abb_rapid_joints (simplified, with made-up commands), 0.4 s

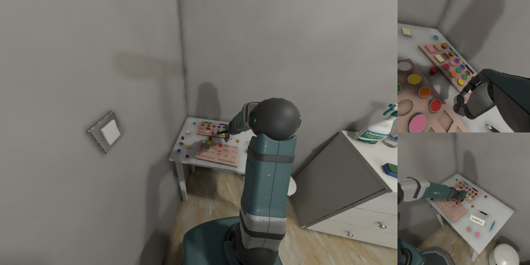R joints 14 25 113 4 0, 604 -116 59, 1 0 -100, 97 -23 1, 11, tips 15 28 124, 16 65 125, 6 45 63. Torso joints 530. Base. Camera 22 160 687, 72 -11 -68, -15 -99 0
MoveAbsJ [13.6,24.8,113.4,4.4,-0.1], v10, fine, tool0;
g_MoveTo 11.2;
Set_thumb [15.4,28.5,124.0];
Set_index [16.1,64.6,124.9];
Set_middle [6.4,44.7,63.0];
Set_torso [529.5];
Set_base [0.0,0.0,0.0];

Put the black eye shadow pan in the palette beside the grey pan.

MoveAbsJ [3.4,20.7,120.9,1.0,0.1], v300, fine, tool0;
g_MoveTo 0.0;
Set_thumb [16.3,38.0,121.8];
Set_index [17.1,56.0,122.5];
Set_middle [6.4,44.7,62.9];
Set_base [0.1,0.0,0.0];
